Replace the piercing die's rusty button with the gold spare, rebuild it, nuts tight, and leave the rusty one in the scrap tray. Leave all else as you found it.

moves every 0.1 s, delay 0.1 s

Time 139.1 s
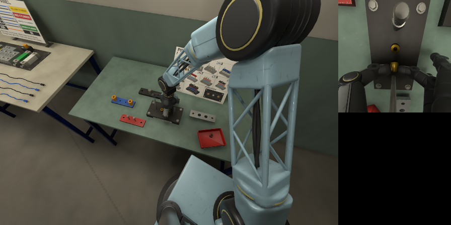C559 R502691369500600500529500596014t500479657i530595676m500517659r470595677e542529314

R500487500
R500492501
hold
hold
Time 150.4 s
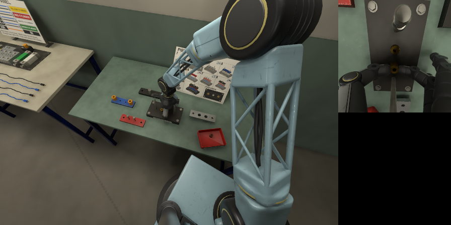C559 R501693370499600501529499596014t500480657i530594677m500517660r470595676e544531316

R500504500
R500504500
hold
hold
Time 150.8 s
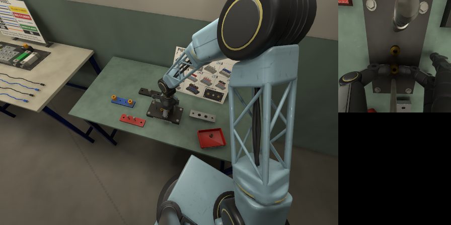C559 R501695370499600501529499596014t500480657i530594677m500517660r470595676e543532317

hold
Rt500502499m500495498
Rt500500499m500499500
Rt500499500m500501500
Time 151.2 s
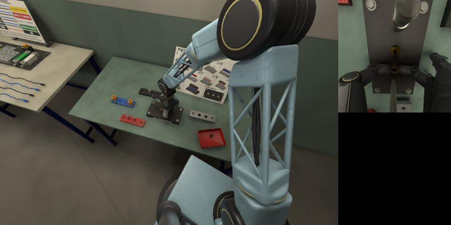C559 R501695370499600501529499596015t500479657i530594677m500517660r470595676e543532317

hold
Rt500499500m500501499
Rt500498500m500501499
Rt500494500i500502499m500505499r500502499
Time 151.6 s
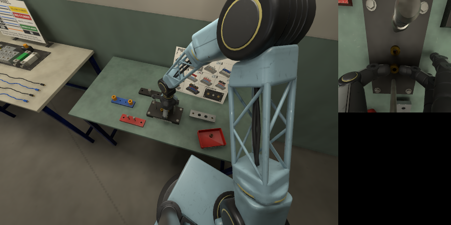C559 R501695370499600501529499596018t500478657i530594677m500519660r470595676e543532317

Rt500493501i500516492m500507500r500515492
Rt500496501i500517491r500520488
Ri500516490m500503501r500520487
Ri500513491r500516489
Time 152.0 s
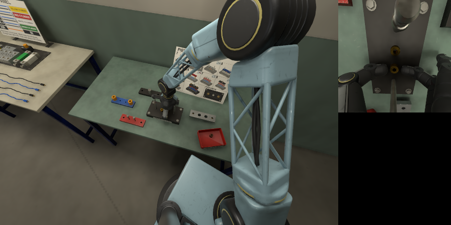C559 R501695370499600501529499596030t500472658i530609669m500525660r470610668e543532317

Ri500513490r500511492
Ri500510492r500506495
Rr500503498
Ri500503497
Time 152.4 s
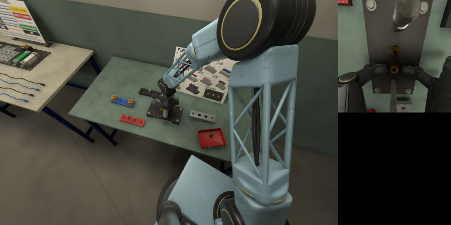C559 R501695370499600501529499596030t500472658i530623659m500526660r470622659e543532317

hold
hold
R500490500499500500500t500496500i500503497m500503500
R500479500499500499500t500493500i500504496m500507500
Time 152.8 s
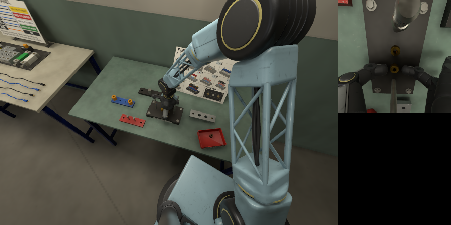C559 R501695370499600501529499596030t500472658i530621660m500526660r470624657e543532317

R502466500t500490502m500510502e511483484
R502457499t500489507m500510507e515479478
R505451500m500507506
R506451499i500505496
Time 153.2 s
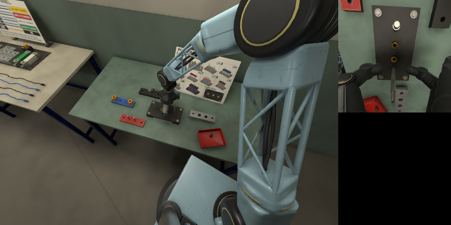C559 R502680369500600501529499596052t500462662i530622660m500537665r470624657e548525310

R512459499
R519469498i500503497
R531483496
R540496495i500499501
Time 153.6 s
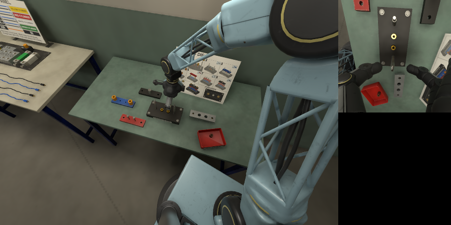C559 R510663368500600501529499596057t500458666i530625656m500539667r470624657e556515297

R546508495
R547517494
R546522494
R546524495
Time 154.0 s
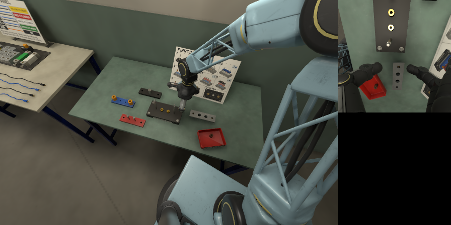C559 R527668366500600500529500596057t500459665i530625657m500539667r470624657e562514296

R545525495
R544525494
R543524494
R540522494
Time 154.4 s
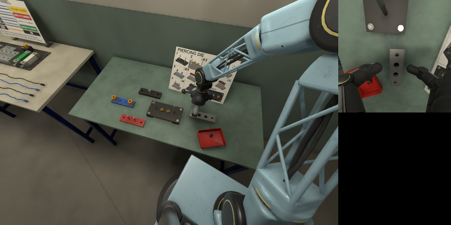C559 R549680364500600500529500596057t500459665i530624657m500539667r470624657e571517300

R531517496
R521511497
R510505498
hold
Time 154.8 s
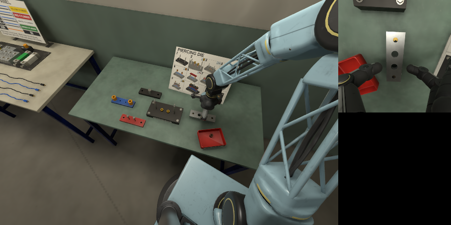C559 R558685362500600500529500596057t500459665i530624657m500539667r470624657e576519302

R500500500
hold
R500501500
R500509500
R500518500500499500500
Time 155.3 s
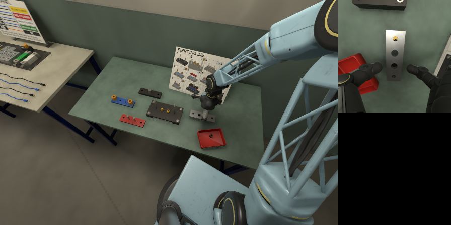C559 R559686362500600500529500596057t500459665i530624657m500539667r470624657e575520302

R500523500
R500524500e501514518
R500519500
R501514500t500502497m500498497
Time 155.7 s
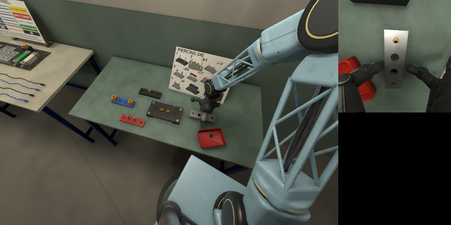C559 R559694363500600500528500596057t500459665i530624657m500539667r470624657e575524309

R500507500t500505493m500495493
R500504499
Rt500503497m500496497
Rt500501503m500495499
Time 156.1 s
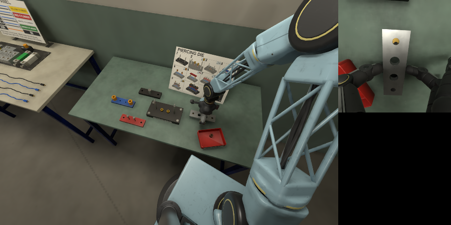C559 R559699362500600500528500596049t500462660i530624657m500535661r470624657e575527312

Rt500510501i500496504m500482494r500494505
Rt500519497i500493506m500471487r500493506
Rt500522494i500493506m500469485r500492506
Rt500522492i500492506m500468483r500492506
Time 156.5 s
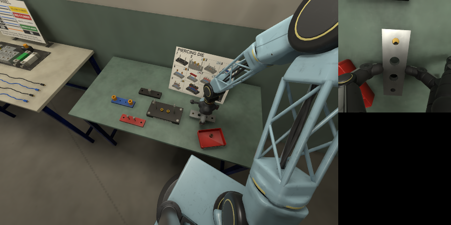C559 R559699362500600500528500596045t500464662i530620661m500532660r470619662e575527312

Rt500522486i500492506r500492506
R500498500i500492506r500492505
R500495500t500521487i500492505m500467483r500492505
R500487500i500493505r500492505
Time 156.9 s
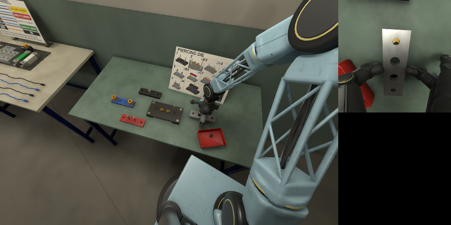C559 R559699362500600500528500596045t500465660i530611668m500533660r470609668e575527312

R498478500i500495503r500492505
R491469501i500496502r500492505
R482459503i500499500r500493504
R474455504i500498501
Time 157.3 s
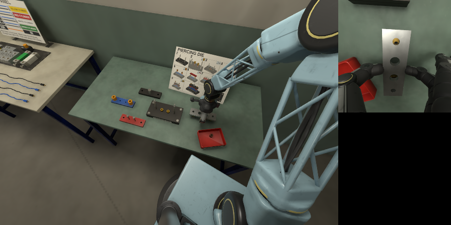C559 R557691362500600500528500596045t500464659i530604672m500533660r470601674e575523307

R469456504i500496502r500498501
R466458504
R464460505
R460466506i500497501r500499500
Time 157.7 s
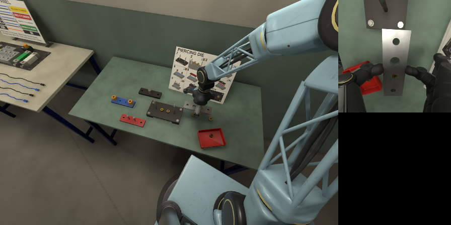C559 R544673364500600500528500596045t500464659i530601674m500532660r470597676e569515295

R455475507
R451485507i500497501r500499500
R449492507i500497501r500498500
R448497507500501500500
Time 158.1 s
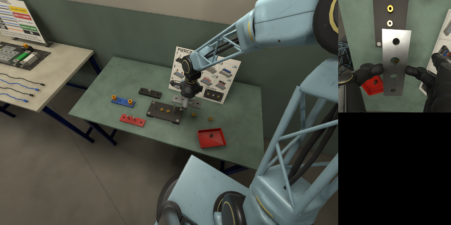C559 R526663367500600500529500596045t500465659i530597675m500533660r470596676e562513293

R449499506
R453500506e483511517
R460501505e485511516
R472503504e488508511
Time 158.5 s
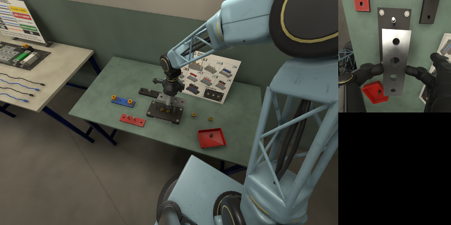C559 R504663370501600500529500596045t500464659i530595676m500532660r470594676e553517299

R483504502e492506507
R494502500e497503503
Re499501500
hold
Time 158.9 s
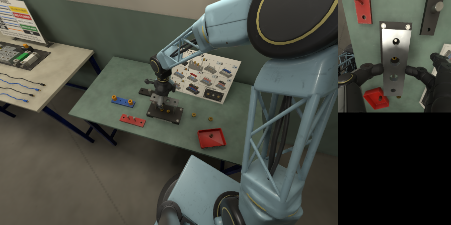C559 R496665371501600500529500596045t500465659i530595676m500533660r470594676e549520303

hold
hold
hold
R500499499501500500500
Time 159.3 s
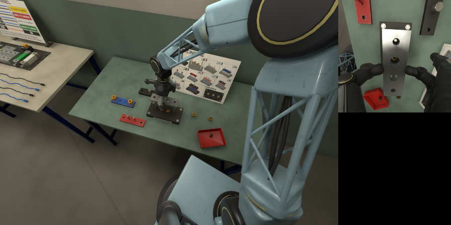C559 R496665371500600500529500596045t500465659i530595676m500533660r470594676e549520303

R500501499502499500500
R500507499
R501512500
R501515500
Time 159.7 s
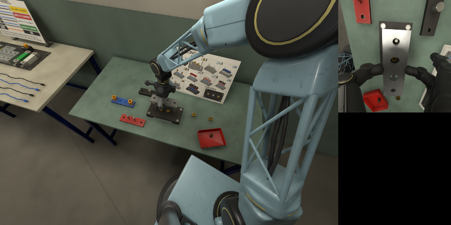C559 R496669371500600502528498596045t500465659i530595676m500533660r470594676e548521304

R500516500
R500519499
R500524499
R500530499
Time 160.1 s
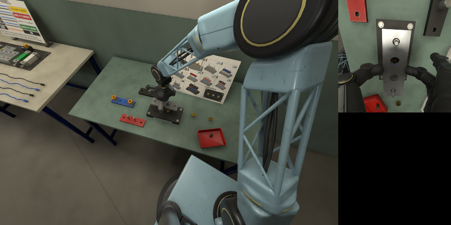C559 R496679371500600502529498596045t500465659i530595676m500533660r470594676e546525309

R501534499
R501530499
R500522499
R500514500
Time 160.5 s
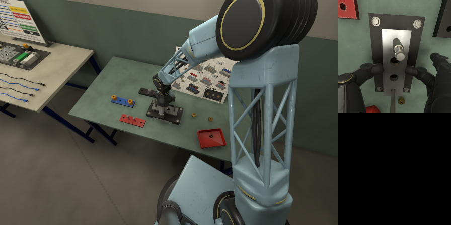C559 R496691371500600501529499596045t500465659i530595676m500533660r470594676e542531315

R500511499
R500505499
hold
Rt500519491
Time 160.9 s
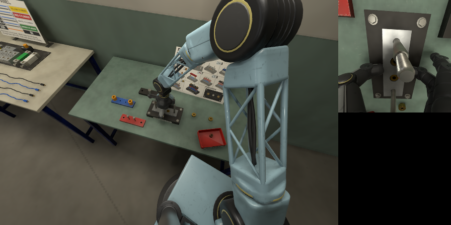C559 R496695371500600502529498596044t500465658i530595676m500533660r470594676e541534318

hold
R501501500t500515494m500474488
R501502500499500500500t500505498m500490497
Rt500500501m500500501
R500502500499500500500t500499500
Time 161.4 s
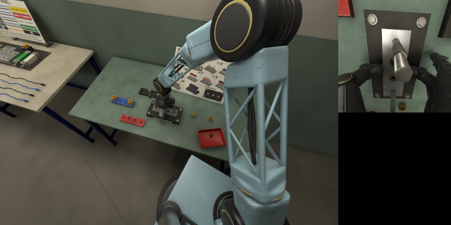C559 R496695371500600501529499596046t500463658i530595676m500533660r470594676e541534319

R500501499m500501501
R500501500
R500498500t500498501i500504498m500503502r500504498
R500490499t500494507i500512494m500507508r500513494
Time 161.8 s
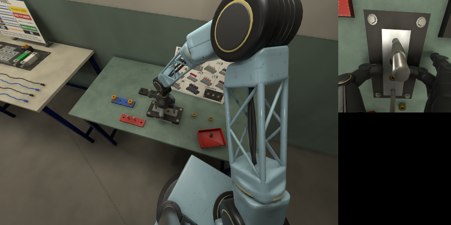C559 R496695371500600500529500596050t500462659i530595676m500535661r470595676e541534319

R500481500t500497505i500515492m500505504r500514493
R495475501t500498504i500516490m500503504r500516491
R488474504i500515489m500500501r500515490
R476481508t500501501i500513491r500513490
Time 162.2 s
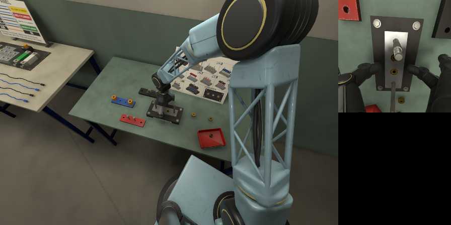C559 R494687371500600500529500596059t500458665i530612667m500540667r470611667e542531315

R465489511i500509494m500499500r500510492
R456495513i500505496r500507495e481514511
R452497515i500502498
R452498515i500502498
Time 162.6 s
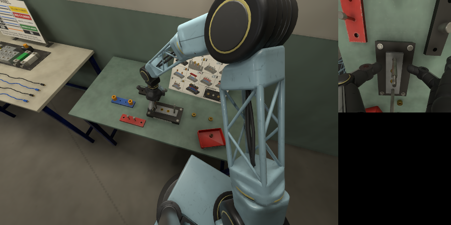C559 R476682377500600500529500596057t500459665i530623658m500540667r470624657e535535318

R451499515
R451499515
R452500515
R452502514
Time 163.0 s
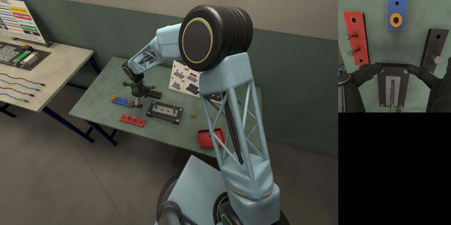C559 R458682383501600500529500596057t500459665i530624657m500539667r470624657e526541321

R452504514
R452507514
R453510514
R455513514
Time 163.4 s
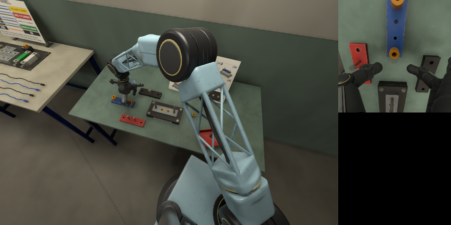C559 R434685390501600499529500596057t500459665i530624657m500539667r470624657e509557326

R459513513501501501500e475536508
R469510509
R479507506
R490503503
